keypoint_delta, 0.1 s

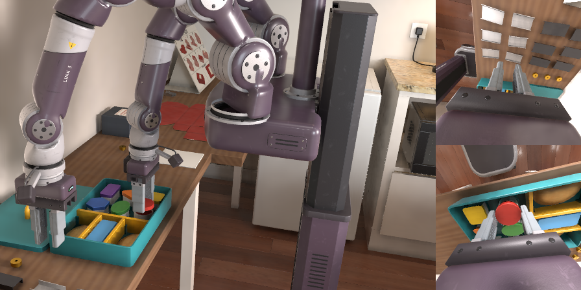R -147 604 1121, 0 100 0, -23 0 -97, 52. L -279 521 812, 1 100 0, -98 1 21, 24. Base. Camera 669, 2 37 93, 100 -6 0

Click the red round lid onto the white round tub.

R500506499498500491502500511 B500500500
